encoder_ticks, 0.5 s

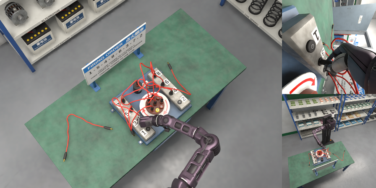R joints 109 99 -136 97 151 -19 -135, 430 -459 98, 65 -30 -70, 46 89 5, 1, tips 10 31 104, 13 53 106, 5 38 53, -9 36 47, -18 35 43. Torso joints 662. Base. Camera 157 -23 1744, 20 -32 -93, -83 -56 1
3290,3178,504,3147,3769,1837,513,1,10,31,104,13,53,106,5,38,53,-9,36,47,-18,35,43,662,0,0,2048

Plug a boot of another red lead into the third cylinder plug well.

3266,3175,526,3149,3748,1834,541,0,15,54,94,18,26,95,5,37,53,-9,36,46,-18,34,44,661,0,0,2048
